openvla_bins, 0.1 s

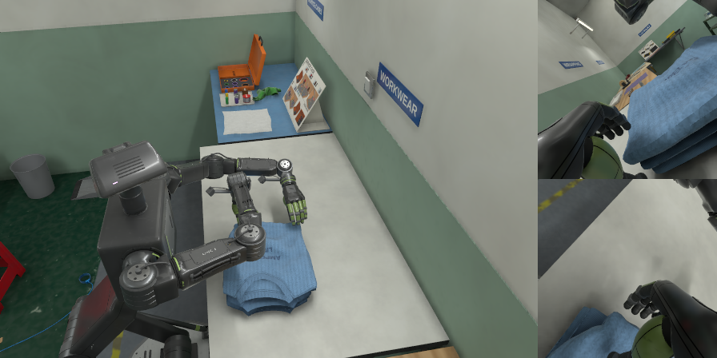R -108 172 1557, 11 96 27, -7 -26 96, 62, tips 15 8 124, 21 85 125, 4 86 126, -12 86 121, -28 88 109. L 95 161 1572, 16 98 12, -13 -10 99, 63, tips 15 -8 124, 21 -85 125, 4 -85 125, -12 -86 122, -27 -88 110. Base. Camera 1173, -2 -79 -61

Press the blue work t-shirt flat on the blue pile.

128 125 127 132 128 128 165 128 128 128 128 128 128 128 128 128 128 128 128 128 128 128 128 125 128 131 127 129 166 128 128 128 128 128 128 128 128 128 128 128 128 128 128 128 128 128 128
